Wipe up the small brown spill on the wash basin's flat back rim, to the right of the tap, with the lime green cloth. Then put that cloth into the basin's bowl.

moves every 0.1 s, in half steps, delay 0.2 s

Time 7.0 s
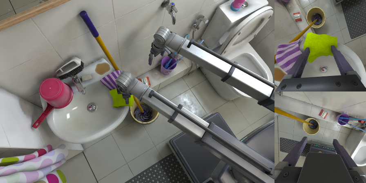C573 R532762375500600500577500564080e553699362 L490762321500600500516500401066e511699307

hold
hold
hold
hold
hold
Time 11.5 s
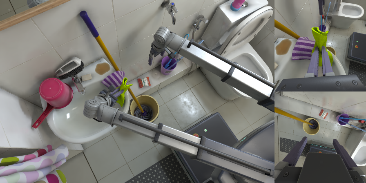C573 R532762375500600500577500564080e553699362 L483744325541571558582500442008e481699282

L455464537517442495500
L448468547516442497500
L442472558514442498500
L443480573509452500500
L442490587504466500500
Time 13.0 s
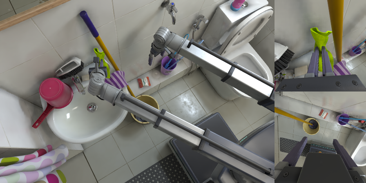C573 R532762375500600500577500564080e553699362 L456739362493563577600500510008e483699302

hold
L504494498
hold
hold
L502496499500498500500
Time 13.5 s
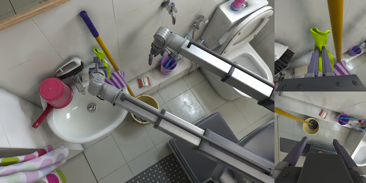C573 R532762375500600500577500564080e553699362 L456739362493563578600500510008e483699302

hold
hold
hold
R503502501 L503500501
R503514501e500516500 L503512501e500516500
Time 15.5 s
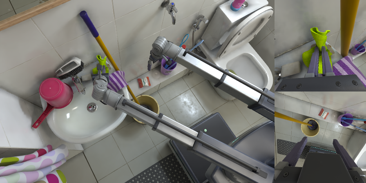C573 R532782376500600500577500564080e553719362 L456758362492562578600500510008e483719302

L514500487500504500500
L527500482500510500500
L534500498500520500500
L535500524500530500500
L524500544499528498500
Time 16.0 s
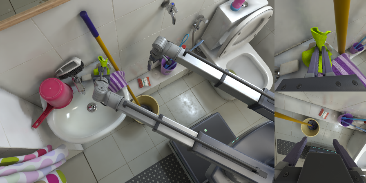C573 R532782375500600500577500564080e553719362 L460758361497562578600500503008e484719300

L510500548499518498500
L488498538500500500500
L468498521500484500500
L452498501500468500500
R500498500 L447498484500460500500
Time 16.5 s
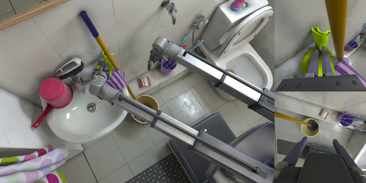C573 R532782376500600500577500564080e553719362 L459758369504562578600500495008e479719308

L451498469500458500500
L461498460500460500500
R502498499 L482498458498468501500
L499498459499482503500
L520498467498500501500
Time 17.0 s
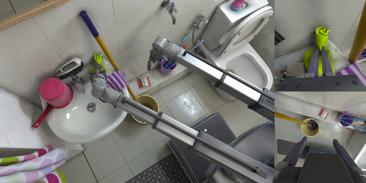C573 R532782376500600500577500564080e553719362 L450758362480562576597499526008e484719303

L534500478498516501500
L548500494498530501500
L553498512500540500500
L550498529500542500500
L542498541500540500500
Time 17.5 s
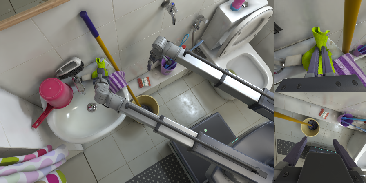C573 R532782375500600500577500564080e553719362 L457758359491562578599500512008e486719299

L527498547500530500500
L510498548499518498500
L487498536499500498500
L468498521500486500500
L454498500500470500500
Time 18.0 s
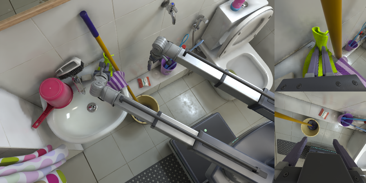C573 R532782375500600500577500564080e553719362 L461758368506563578600500492008e480719308

L447498484500460500500
L451498469500458500500
L463498461501460502500
L482498458499470503500
L498492460503480501500
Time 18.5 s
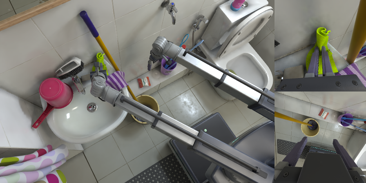C573 R532782376500600500577500564080e553719362 L450758364484562576598499522008e483719305

L505464472518490505500
L508430483535496511500
L513406479546498515500
L515402460546498515500
L516422423535496511500
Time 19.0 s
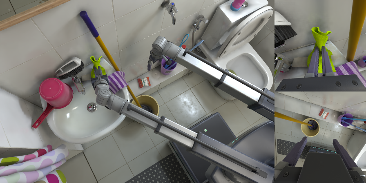C573 R532782375500600500577500564080e553719362 L451748358474545585595500530008e490719293

L513448394523494507500
L500476376508488503500
L486500373498482501500
L479524376487478495500
L477540377481478491500
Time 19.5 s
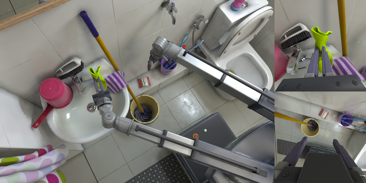C573 R532782375500600500577500564080e553719362 L452738333465530589593500537008e498719270

L481548392477480488500
L485546417478486490500
L493530453484492494500
L498512481492496497500
hold
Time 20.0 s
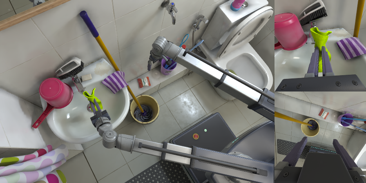C573 R532782375500600500577500564080e553719362 L447748309457546578587500549008e499719256

hold
L501498502500498500500
hold
hold
L502496499
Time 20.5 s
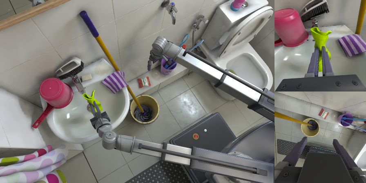C573 R532782375500600500577500564080e553719362 L447749309456547577587500549008e499719256

hold
hold
hold
hold
hold
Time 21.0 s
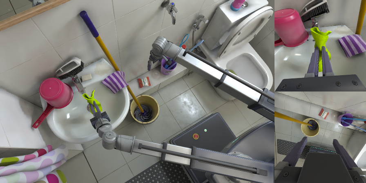C573 R532782375500600500577500564080e553719362 L447748309456547577587500549008e499719256

hold
hold
hold
hold
hold
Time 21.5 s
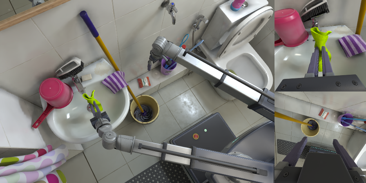C573 R532782375500600500577500564080e553719362 L447748309456547577587500549008e499719256

hold
hold
L503500501
L504518498491500495500
L505540496480502489500
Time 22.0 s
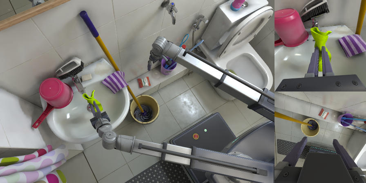C573 R532782375500600500577500564080e553719362 L447749309456547577587500550008e499719256

L506562493469504483500
L507572490461506480500
L509576490457508477500
L509572490455508478500
L509564490455508478500
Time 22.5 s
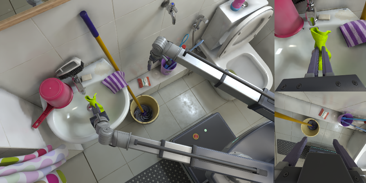C573 R532782375500600500577500564080e553719362 L448763307468570563589500545008e493719262

L509556490456506480500
L507542490462506484500
L506528493471504489540
L505514496483502492500
hold
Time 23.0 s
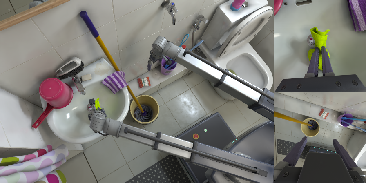C573 R532782375500600500577500564080e553719362 L450776305483591538591500540007e484719274

hold
hold
hold
hold
hold
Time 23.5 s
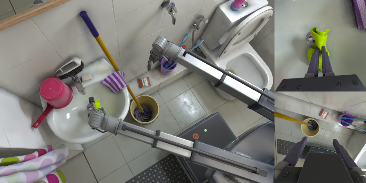C573 R532782375500600500577500564080e553719362 L450777305485592535592499540012e483719275

hold
hold
hold
hold
hold
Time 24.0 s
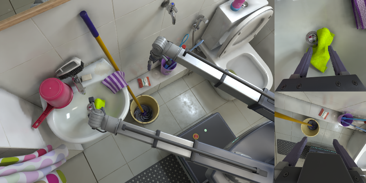C573 R532782375500600500577500564080e553719362 L450777305485592535591499540047e483719275

hold
hold
hold
L503496501
hold
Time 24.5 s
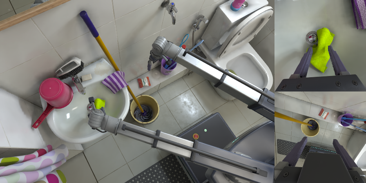C573 R532782375500600500577500564080e553719362 L450777305485592535591499540047e483719275

hold
R502494499 L503494501
R502484499e500488500 L503484501e501488502
R502470499e500472500 L503468501e501472502
R503454501e500460500 L503452501e502460499
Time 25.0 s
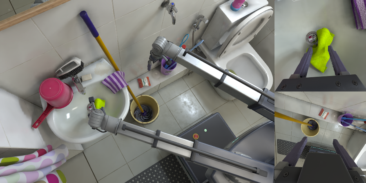C573 R532781375500600500577500564080e553718362 L450776305485592535591499540047e483718275

R503440501e500452500 L502440499e503452497
R503434501e500450500 L502434499e504450494
R502434499e500452500 L502436499498500501500e504452494
R502434499e500452500 L503436501e503452497
R502436499e500452500 L503440501e500452500
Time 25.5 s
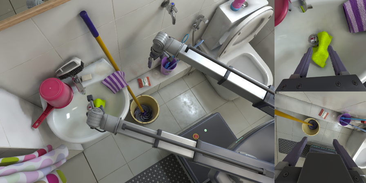C573 R532769375500600500577500564080e553707362 L450764305484592537591500540047e484707274

R503434501e500452500 L503436501e499452498
R503436501e500452500 L503438501e500452500
R503436501e500452500 L502438499e499452498
R502436499e500452500 L502440499e498452501
R502444499e500452500 L502446499e497452503
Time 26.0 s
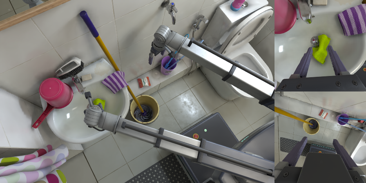C573 R532757375500600500577500564080e553694362 L450752305484592537592500540047e484694274

R502456499e500460500 L503460501e496460506
L503478501
hold
hold
hold
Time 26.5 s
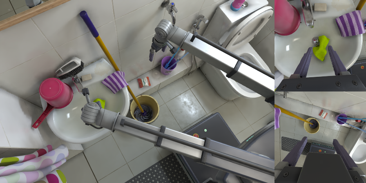C573 R532749375500600500577500564080e553686362 L450745305485592535591500540047e484686275

R503496501
hold
hold
hold
hold
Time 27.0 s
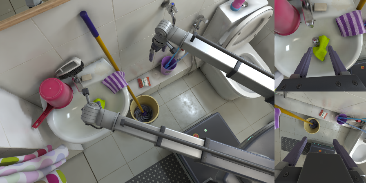C573 R532749375500600500577500564080e553687362 L450745305485592535591500540047e484687275

hold
hold
hold
hold
hold
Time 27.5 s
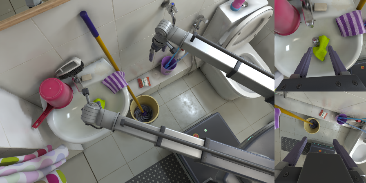C573 R532749375500600500577500564080e553687362 L450745305485592535591500540047e483687275

hold
hold
hold
hold
hold
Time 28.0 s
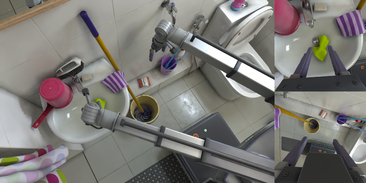C573 R532749375500600500577500564080e553687362 L450745305485592535591500540047e483687275

done
